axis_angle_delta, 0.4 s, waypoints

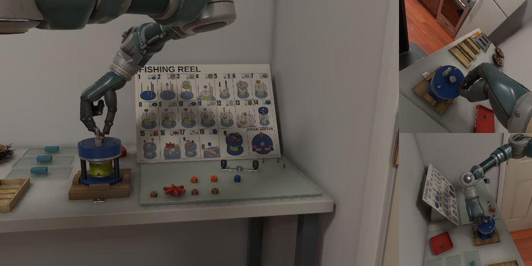R 543 -213 134, 0 -1 -100, -21 98 -1, 5, tips 15 36 125, 21 56 126, 4 56 126, -10 40 66, -21 40 59. Base. Camera -369 -321 361, 96 -14 -26, -14 -99 1

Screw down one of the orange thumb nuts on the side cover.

position: -0.2 0.2 -0.2; rotation: 0.01 -0.01 -1.00 41.4; gripper: 0.0; thumb: 0.2 0.7 -0.3; index: -0.1 0.3 0.0; middle: 0.1 0.0 -0.1; ring: 0.0 0.0 -0.1; little: 0.0 0.0 0.0
base: 0.0 0.0 0.0
